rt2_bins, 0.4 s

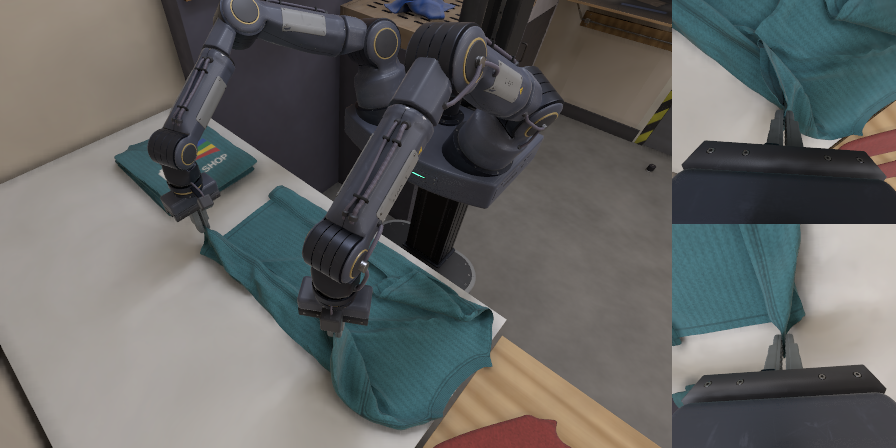R 622 -235 64, 0 0 -100, 100 -1 0, 4. L 619 190 119, 1 1 -100, -54 84 0, 3. Base. Camera 850 405 756, -48 -45 -75, -68 73 0

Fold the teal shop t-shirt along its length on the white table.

0 129 128 130 128 128 128 240 129 132 135 128 128 135 255 128 128 128
